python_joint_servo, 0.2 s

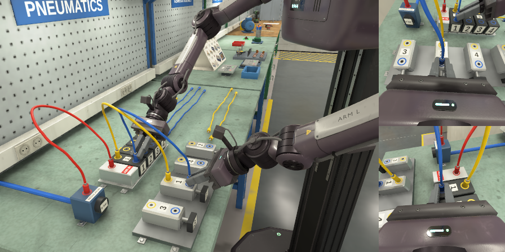R joints 53 37 -99 72 4 4 -115, 596 -68 72, 56 63 -54, 75 -66 1, 12. L joints 47 51 -107 100 19 -19 -118, 470 99 71, 65 -48 -59, -60 -80 -1, 12. Torso joints 922. Base. Camera 640 661 510, -25 -87 -43, -96 28 0
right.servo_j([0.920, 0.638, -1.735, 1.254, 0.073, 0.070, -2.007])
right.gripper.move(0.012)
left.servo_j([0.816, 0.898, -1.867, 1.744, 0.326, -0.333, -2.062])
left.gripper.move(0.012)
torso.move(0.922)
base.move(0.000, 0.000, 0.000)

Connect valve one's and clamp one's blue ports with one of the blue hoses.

right.servo_j([0.921, 0.647, -1.735, 1.270, 0.070, 0.060, -2.010])
right.gripper.move(0.000)
left.servo_j([0.816, 0.904, -1.867, 1.758, 0.323, -0.344, -2.068])
left.gripper.move(0.000)
torso.move(0.920)
